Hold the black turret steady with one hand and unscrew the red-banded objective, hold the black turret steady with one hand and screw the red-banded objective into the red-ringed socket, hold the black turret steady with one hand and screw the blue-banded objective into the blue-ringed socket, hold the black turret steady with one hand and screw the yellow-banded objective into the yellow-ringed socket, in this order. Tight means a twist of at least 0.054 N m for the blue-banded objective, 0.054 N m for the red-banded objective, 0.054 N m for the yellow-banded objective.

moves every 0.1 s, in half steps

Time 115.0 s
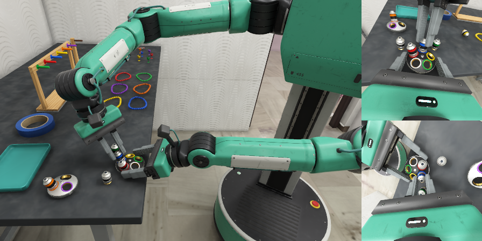C533 R461607365535594495427524436021e470538455 L467614364410541514516500599079e609578347

R502498502539606495500
R502496502539608495500
R502496502539608495500
R504496503539606495500
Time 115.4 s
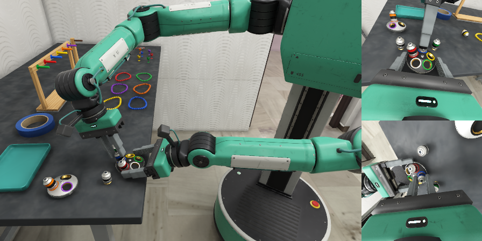C533 R461607365535594495409535524021e470537454 L467614364410541514516500599079e609578347

R504496503539606495500
R504496503539606495500e499492492
R504496503539606495500
R502496502539606495500
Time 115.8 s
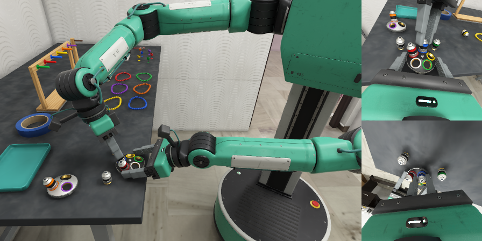C533 R461607365534594495456520587021e469535454 L467614364410541515516500599079e609578347

R504496503539608495500
R504496501539608495500
R504496501537606495500e499490492
R504496501537606495500
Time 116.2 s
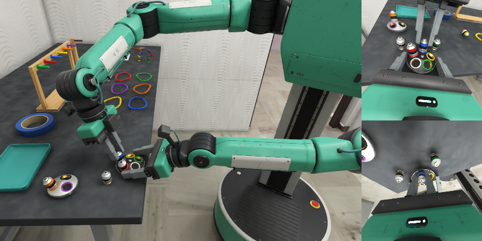C533 R461607365534594495531493595021e469534454 L467614364410541514516500599079e609578347

R502496502537608495500
R502496502537608495500
R502496502537604495500
R502496500533594494500
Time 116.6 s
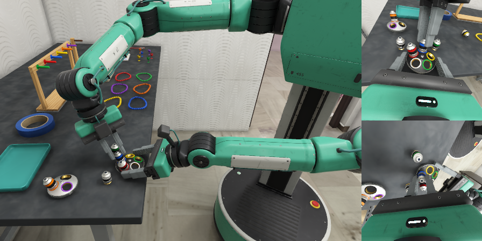C533 R461607365534594496586471542021e469532454 L467614364410541514516500599079e609578347

R504496501527578495500
R504496501516546498500
hold
hold
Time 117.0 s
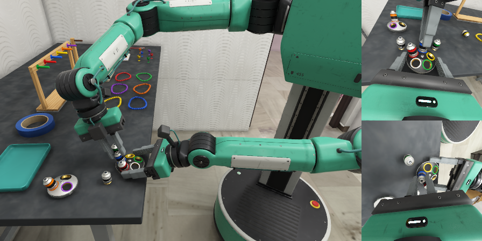C533 R461607365534594496593467513021e469532453 L467614364410541514515500599079e609578347

R502496502500500500500
R502496502500500500510
R502496502498496500505
R502496500496486501500
R502498500483450504500
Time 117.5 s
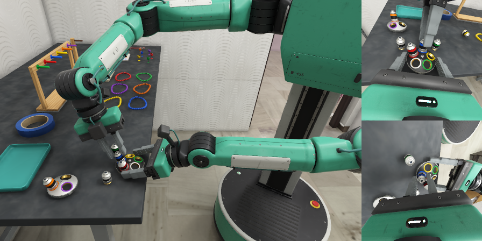C533 R461607365534594495593467516026e469532454 L467614364410541514515500599079e609578347

R504498501469414504500e501500496
R504496501463398505500
R502494500461394507500
R502498500463392507500
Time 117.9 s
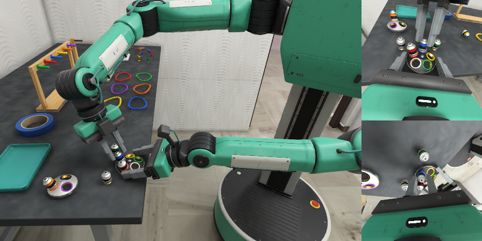C533 R461607365534594495567479572026e469533454 L467614364410541514515500599079e609578347

R504498503463392505500
R504498501461394505500
R502498500461394505500
R502498500461394507500
